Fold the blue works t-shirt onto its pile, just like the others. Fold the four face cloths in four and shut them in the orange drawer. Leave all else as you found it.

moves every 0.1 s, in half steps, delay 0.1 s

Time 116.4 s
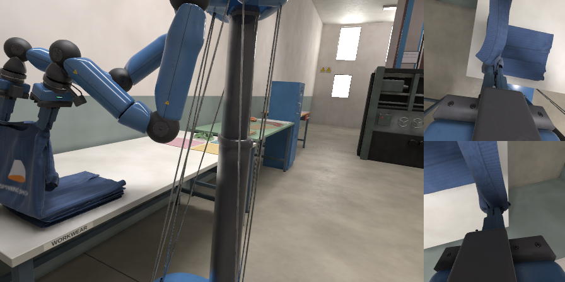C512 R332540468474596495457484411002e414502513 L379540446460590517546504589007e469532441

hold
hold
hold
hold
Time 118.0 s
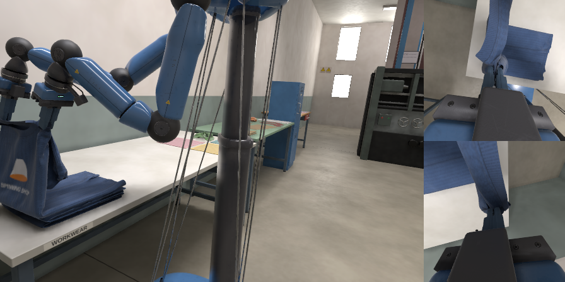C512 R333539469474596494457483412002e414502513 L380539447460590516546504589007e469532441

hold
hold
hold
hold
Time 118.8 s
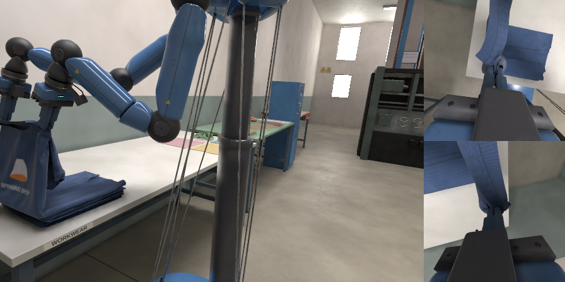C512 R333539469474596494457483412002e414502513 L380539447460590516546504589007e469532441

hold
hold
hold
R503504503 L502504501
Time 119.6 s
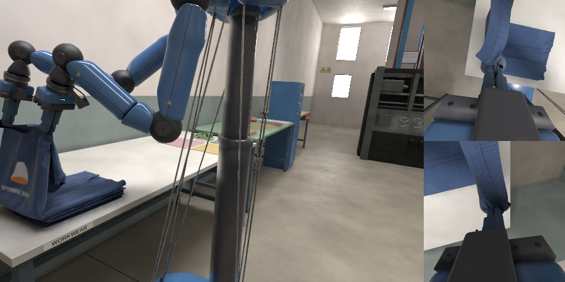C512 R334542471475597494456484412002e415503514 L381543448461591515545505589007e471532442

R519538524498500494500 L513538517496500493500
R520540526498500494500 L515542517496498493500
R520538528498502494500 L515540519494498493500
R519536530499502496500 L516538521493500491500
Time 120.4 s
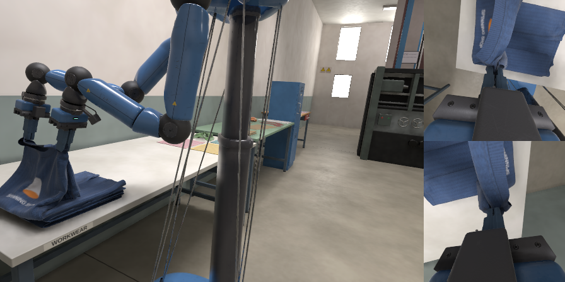C512 R343559483483598492454485412002e422513523 L387560457471596506545508589007e477533443

R518534535499500496500 L517532531496500493500
R520532534498500494500 L519532532494500493500
R520530534498500494500 L519530532494500493500
R517528533499500496500 L517526533496500495500
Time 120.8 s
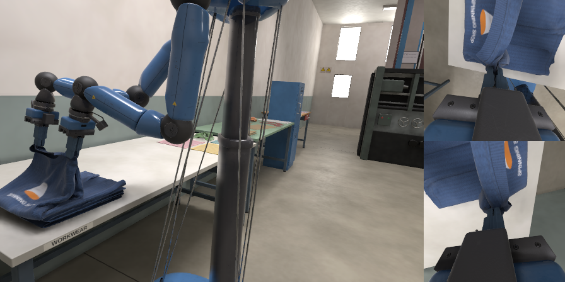C512 R347566491487599491454486412002e426517528 L391567464477597502546509588007e479533444

R514522527499500498500 L514520529496500495500
R510516520499500498500 L512514520
R508510512 L505508511498498499500
L504504505
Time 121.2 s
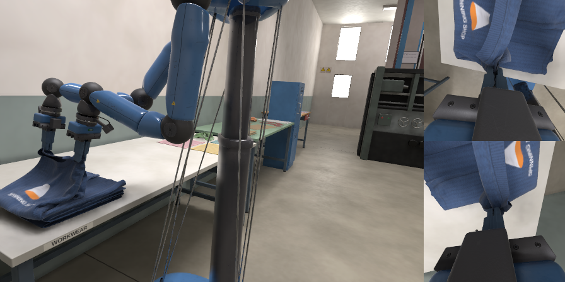C512 R349571496489599490454486412002e429520532 L394571469480598499546510588007e479533444

L501500502500500500500
hold
hold
hold
hold
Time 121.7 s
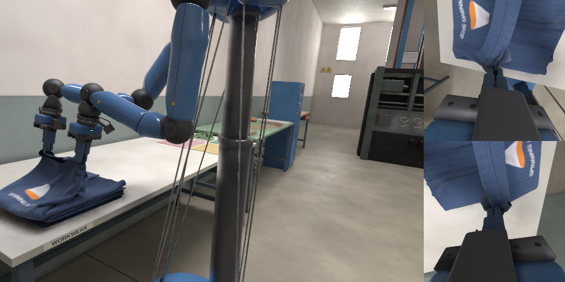C512 R350571496489599490454486412002e430520532 L394572470480598499545510588007e479533444

hold
R501498502
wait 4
R501504504 L503502503
R505508509498500499500 L507508509
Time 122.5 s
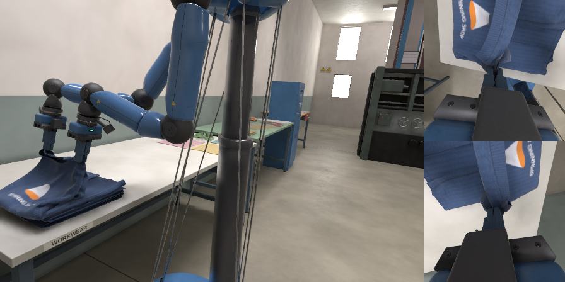C512 R350571497489599490454486412002e430521532 L394572470480598499545510589007e479533444

R509514516496500499500 L509516516496500499500
R511520524496500499500 L513522523493500498500
R515528531495500497500 L517526531493500498500
R518532535493500498500 L518530535494498500500
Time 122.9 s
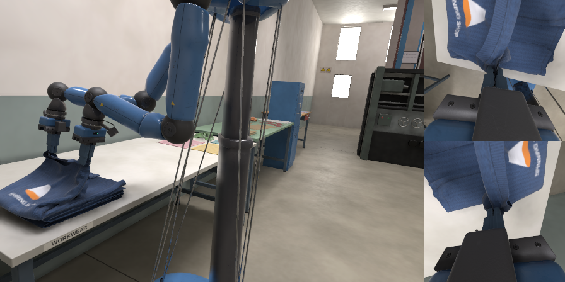C512 R352575501490599488454484413002e432522535 L396576474481598496545513588007e479533445

R518534536494500500500 L518532535494498500500
R518532535494500502500 L517530533493500498500
R516530535 L517530533493500498500
R515530533496500501500 L517530533494500500500
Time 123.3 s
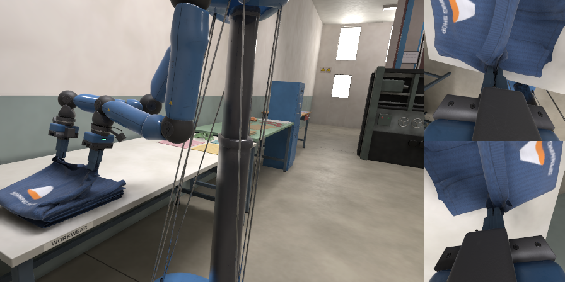C512 R356582508490598483454481413002e438525539 L400583481482598490545517588007e479533446

R515532533496500501500 L517530533496500499500
R516532535496500501500 L515530533496500499500
R515530533496500501500 L515528533494500500500
R515530533 L517528533494500500500
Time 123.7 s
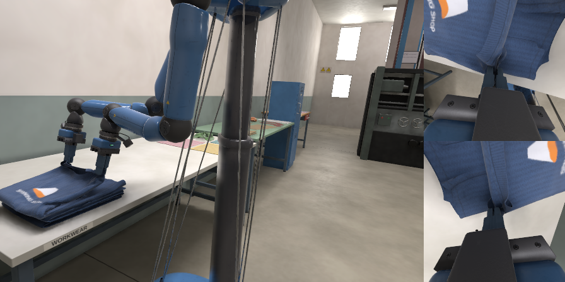C512 R359589516490597480454478414002e443528543 L404590488482597486545521587007e478533448

R515528531499500502500 L517528531495500497500
R515528531497500503500 L514528529495500497500
R512526528 L514524527
R511522524498500501500 L513520523498500501500
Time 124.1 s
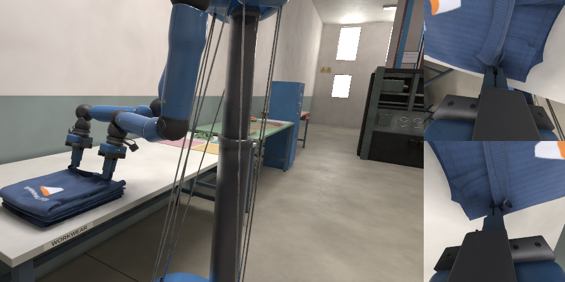C512 R362596523488597478454475415002e447529546 L407596495483597481545525586007e475532451

R507514517 L507514517498500501500
R505508511 L505508509
L503504503
hold
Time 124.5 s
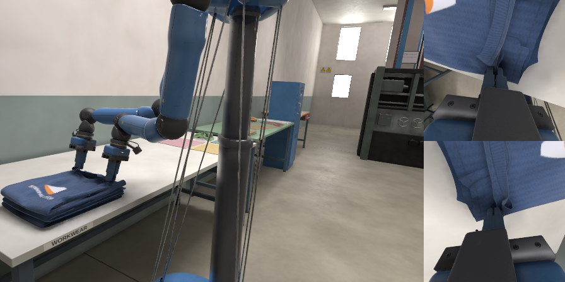C512 R364599526488597478454475415002e449530547 L408599498483596480545526586007e474532453

R500500500
hold
R501500502 L502500501
R504502505 L504502505499500498500
R505506509 L507506511
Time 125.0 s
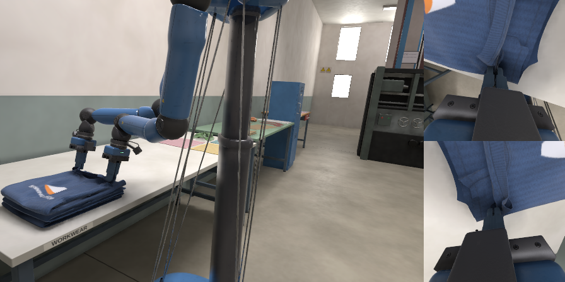C512 R364599526488597478454475415002e449530547 L409599498483597480545525586007e474532453

R506508513 L508508514
R506508515 L508508514498500499500
R506508513 L508508514
R505506511498500501514 L508506512499500498511
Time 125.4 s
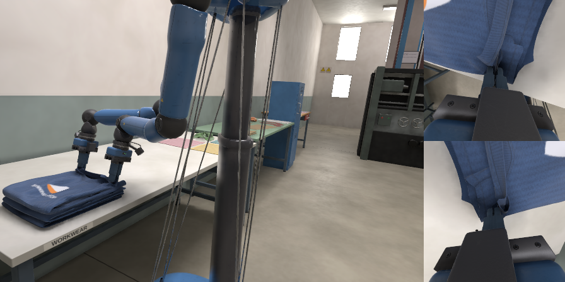C512 R365601529488597478454475415002e450530548 L410601501484596479545526585007e473531455

R504504507 L506504507
hold
L500500500
hold
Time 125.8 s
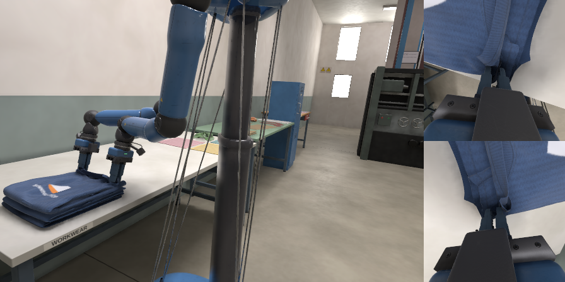C512 R366601530488597477455474415016e451530548 L411602503485597479545526585018e472531456

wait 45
R500500500500500500514 L500500500500500500514
hold
hold
hold
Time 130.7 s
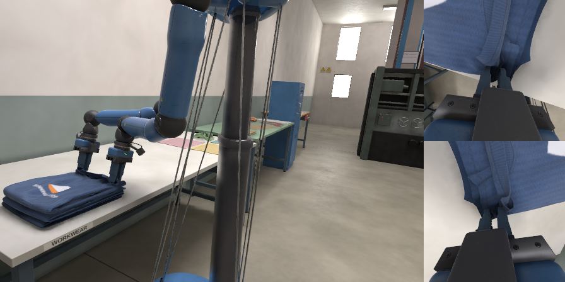C512 R366602530488597477454474415019e451530548 L411602502485597479545526585025e472531456

hold
hold
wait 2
R501500502504500499500 L501500502502500499500
R502502501506500498500 L501502504505500496500
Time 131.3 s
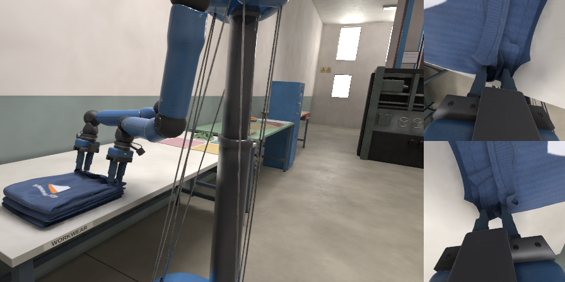C512 R366602530488597477454474415030e451530548 L411602503485597479545526585032e472531456

R505504503507500496500 L502504506509500493500
R506504507511500495500 L502504508511500493500
R507504509513500494500 L503504510511500493500
R507504511511500493500 L505506511511500493500
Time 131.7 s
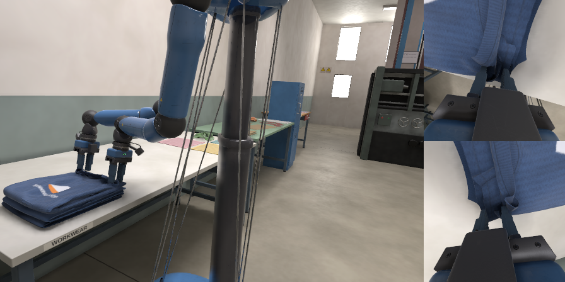C512 R367602531491598484454482413030e450530548 L411602504489598485546518587032e472531456

R509504512509500495500 L506504513509500493500
R509504512509500495500 L506504515507500494500
R512504513509500495500 L507502517507500496500
R512502515507500496500 L507502519507500496500
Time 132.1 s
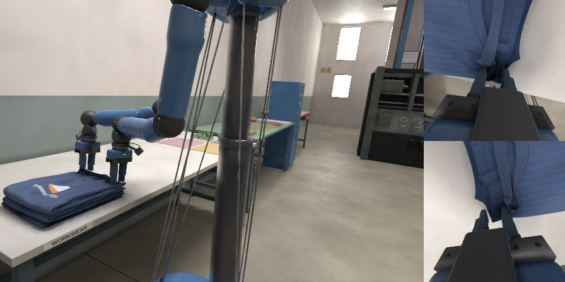C512 R368603534495599491453490412030e450530547 L413603507494599491547510588032e471531456

R515502519505500496500 L508502523505500496500
R514500521503500497500 L509502525505500496500
R514500521506500498500 L508500523505500496500
R514500519506500498500 L510500522505500496500
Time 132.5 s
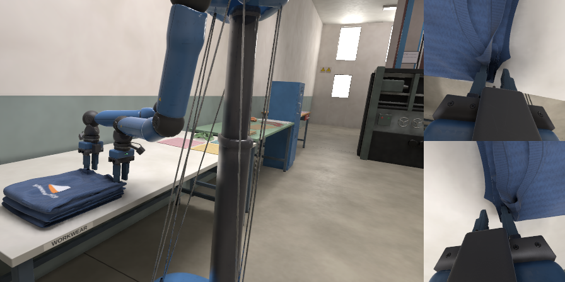C512 R372604538498600495453494412030e451530548 L414604512496600496547506588032e471531457

R514502519503500497500 L510502520503500497500
R511500518503500497500 L507502519503500497500
R511500516506500498500 L507500519505500496500
R508498514506500498500 L505496517505500496500
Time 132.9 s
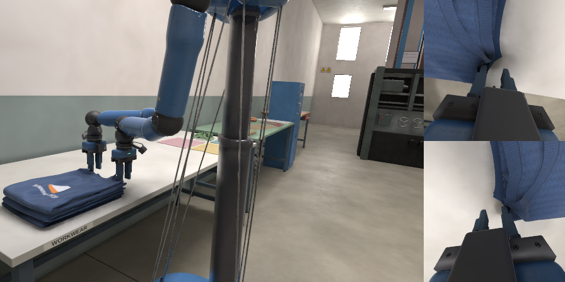C512 R374604542499600498453498412030e453531548 L416604516499600499547502588032e470530459

R508492512505500496500 L504492514505500496500
R505484511507502496500 L503486512507500496500
R505478509 L503478510
R502472506503500497500 L500470508504500499500
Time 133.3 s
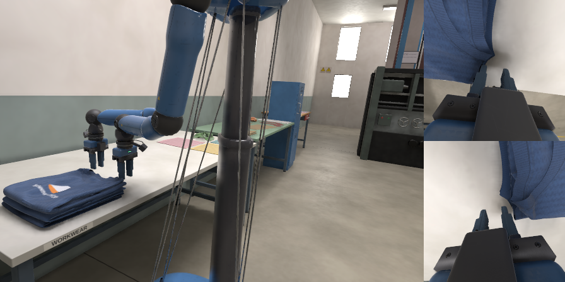C512 R376602545501600503452503412030e454531548 L417602519502600503547497588032e469530459

R501468504503498497500 L500466506504500499500
R498464501 L496464501
R496460499 L491460498
R491454498 L489456499501500502500
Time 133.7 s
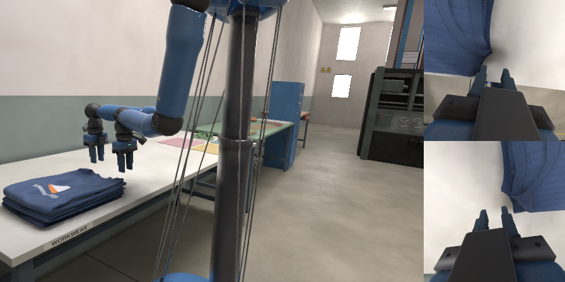C512 R376594545502600505453505412030e454531548 L416594520502600505547495588032e470530459

R488450495 L489450497503500503500
R490450492 L490450492503500503500
R492462492 L492462492
R495474495 L495476495
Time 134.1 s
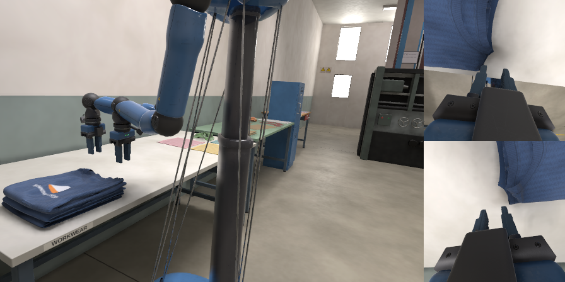C512 R373584544502600505453505412030e452531548 L414584519500600507547494588032e470530458

R498488499 L496488499
R498496501 L498496501
hold
L500500500501500502500
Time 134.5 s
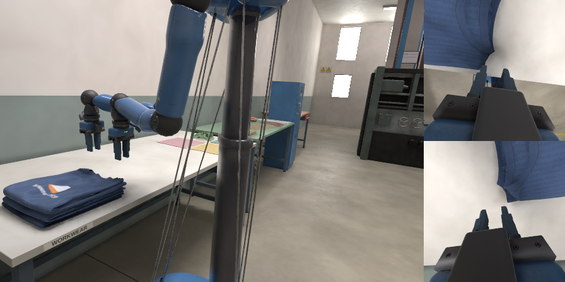C512 R373581544503600505453505412030e451530548 L413582519500600507547494588032e469530458

hold
hold
hold
B499498499
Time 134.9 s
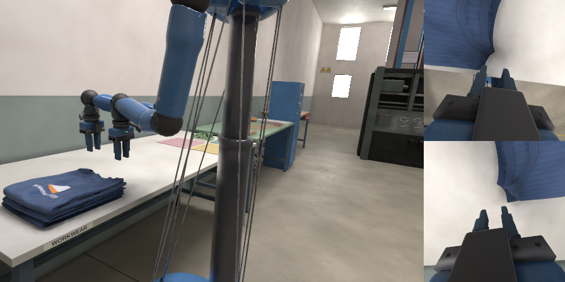C512 R373581544503600505453505412030e451530548 L413582519499600507547494588032e469530458

B498496498
B498494498
B497491497
B495488495
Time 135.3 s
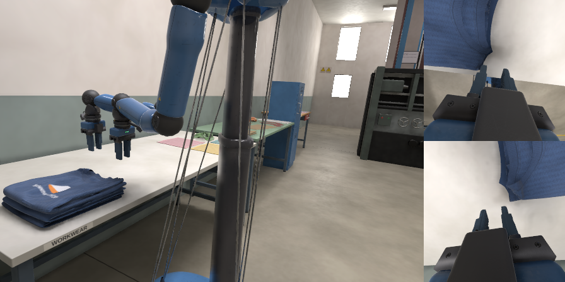C512 R374581546503600505453505412030e451530549 L414582521499600507548494588032e470530460

B494486494
B494484493
B493481493
B491479492
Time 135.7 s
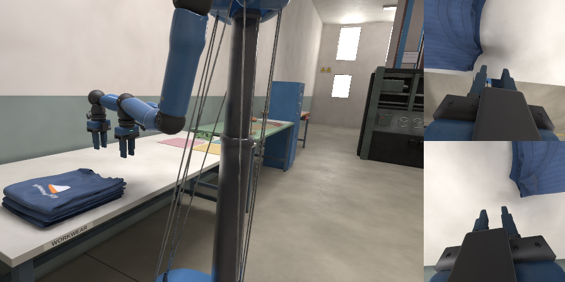C512 R376581556503600505451505413030e454530557 L416582530499600507550494587032e471530466

B490477490
B490475489
B489472489
B488470488
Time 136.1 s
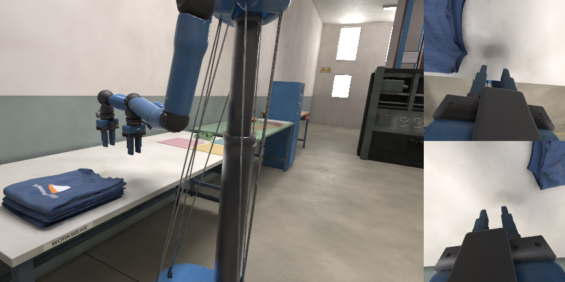C512 R381581570503600505448505415030e459530568 L420582543500600507552494585032e473530478

B487468487
B486466486
B485465486
B485463485
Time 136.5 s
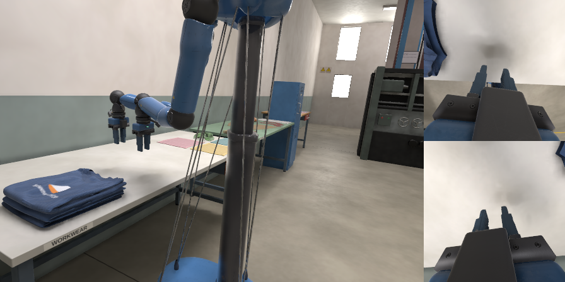C512 R389581590503600504445505417030e466530584 L427582561500600507556494583032e476530493

B484461484
B483459483
B483458483
B482457482
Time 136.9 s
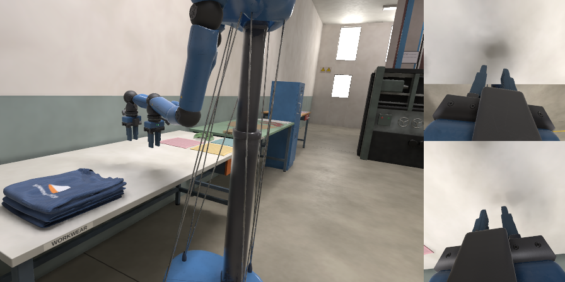C512 R399581613503600504441505420030e475530603 L435582583500600507560494580032e481530512

B482456482
B481455481
B481454481
B480453481
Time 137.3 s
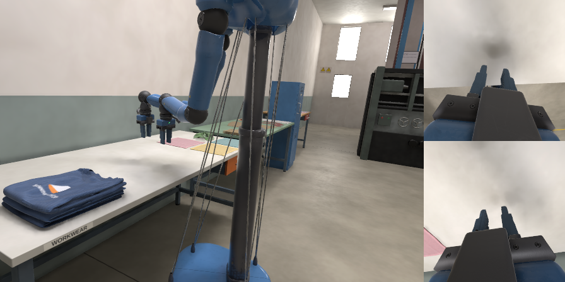C512 R412581639504600504436505423030e487530625 L446582607501600507564494577032e488530533

B480452481
B480452480
B480452480
B480451480
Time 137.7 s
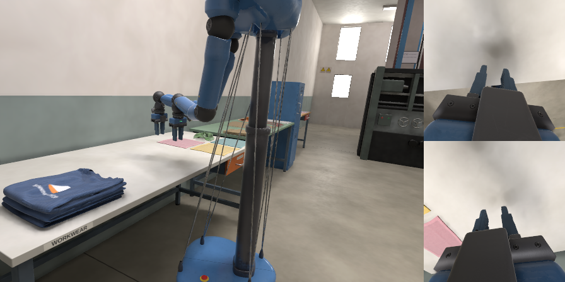C512 R427581666504600504432505427030e501530647 L460582631501600507569494573032e497530555

B480451480
B480451480
B479451480
B480451480
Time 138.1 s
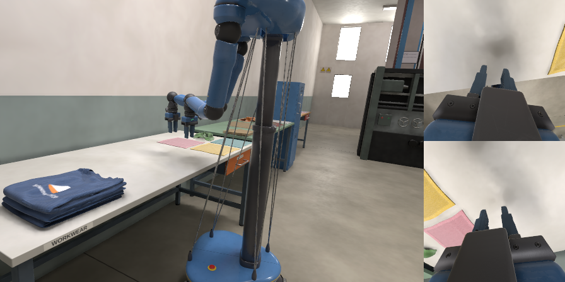C512 R444581693504600503427505431030e517530669 L474582656501600507573494568032e507530578

B480452480
B480453480
B480453481
B481454481
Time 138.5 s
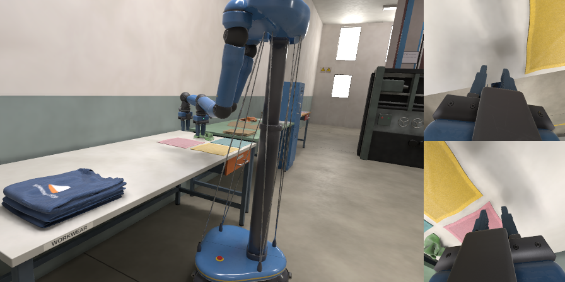C512 R463581718504600503423505436030e534530690 L491582679502600506577494564032e519530599

B482455482
B482456482
B482457482
B483459483
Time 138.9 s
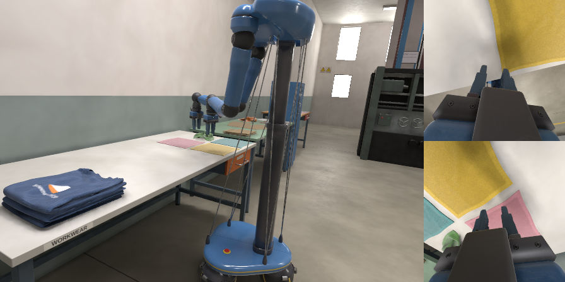C512 R482581740504600503420505440030e551530708 L507582700502600506580494559032e531530619

B484460484
B484461484
B484463485
B485464486
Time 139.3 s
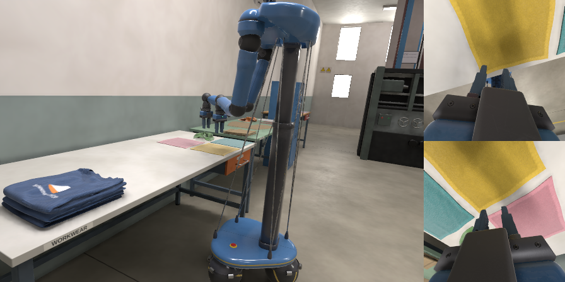C512 R499581759504600503417505445030e568530723 L523582717503600506583494555032e542530635

B486466486
B487468487
B488471488
B489473489
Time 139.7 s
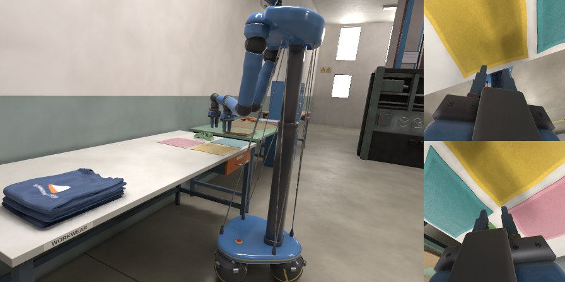C512 R515581774504600502415505448030e582530736 L537582731503600506585495552032e553530649

B490475489
B491477490
B492479492
B493481493
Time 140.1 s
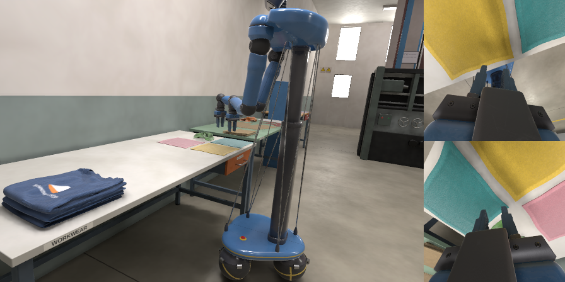C512 R526581784505600502413505451030e593530745 L547582741503600506587494549032e561530659

B494484493
B494487494
B495489496
B497491497
